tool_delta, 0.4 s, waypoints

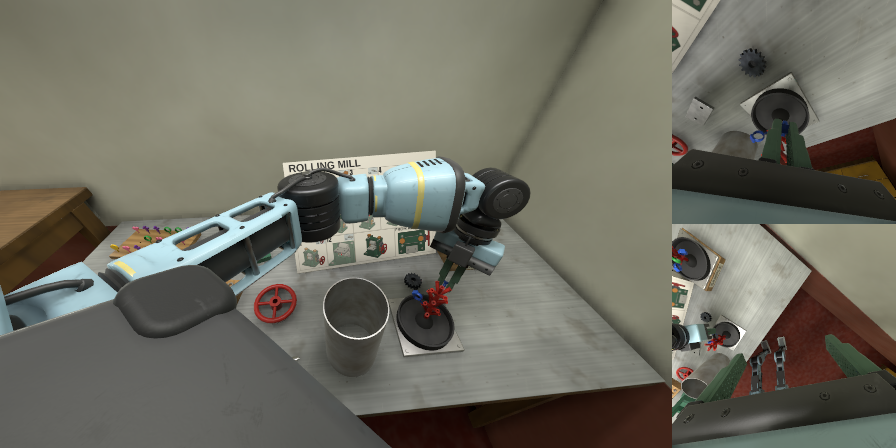R 462 137 112, 0 100 0, 81 0 -59, 110. L 235 409 278, -15 97 -19, 76 -1 -65, 9. Base. Head 36 41. Camera 521, 0 66 75, 100 0 0

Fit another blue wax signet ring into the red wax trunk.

R500500500500500500500 L497499509500500500497 B500500500
